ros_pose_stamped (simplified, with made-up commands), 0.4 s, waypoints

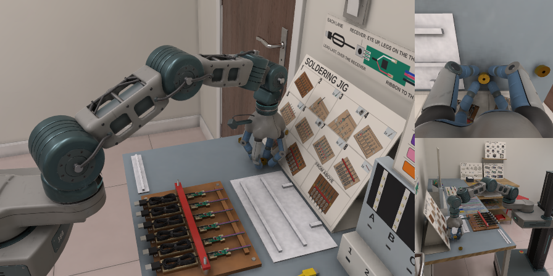R 671 279 820, 0 0 -100, 55 83 0, 34, tips 0 -27 157, 26 0 158, 0 26 157, -26 0 158. Base. Camera 454 -601 1459, 5 84 -53, 100 -7 -2
pose: {position: {x: 0.6707, y: 0.2789, z: 0.8196}, orientation: {x: -0.289, y: -0.957, z: -0.001, w: 0.000}}
gripper: {position: 0.0338}
thumb: {thumb_x: 0.0000, thumb_y: -0.0266, thumb_z: 0.1572}
index: {index_x: 0.0263, index_y: 0.0000, index_z: 0.1577}
middle: {middle_x: 0.0000, middle_y: 0.0262, middle_z: 0.1575}
ring: {ring_x: -0.0264, ring_y: 0.0000, ring_z: 0.1576}
base: {forward: 0.0000, left: 0.0000, turn_left: 0.000}

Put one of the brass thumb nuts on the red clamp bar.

pose: {position: {x: 0.6713, y: 0.2793, z: 0.8185}, orientation: {x: -0.289, y: -0.957, z: -0.001, w: 0.000}}
gripper: {position: 0.0249}
thumb: {thumb_x: 0.0000, thumb_y: -0.0226, thumb_z: 0.1572}
index: {index_x: 0.0213, index_y: 0.0000, index_z: 0.1577}
middle: {middle_x: 0.0000, middle_y: 0.0212, middle_z: 0.1575}
ring: {ring_x: -0.0214, ring_y: 0.0000, ring_z: 0.1576}
